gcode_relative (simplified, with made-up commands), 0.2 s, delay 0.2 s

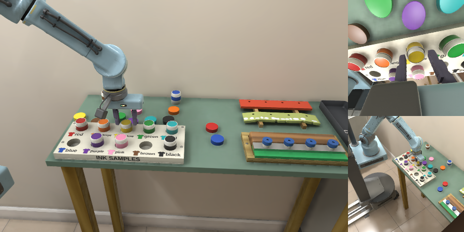R 345 -419 56, 1 0 -100, 20 -98 0, 43. Base. Camera -274 -748 535, 80 20 -56, 24 -97 0

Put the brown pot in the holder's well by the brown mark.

G91 G1 X21.7 Y20.2 Z9.0 A0.1 B-0.7 C0.0 S42.6
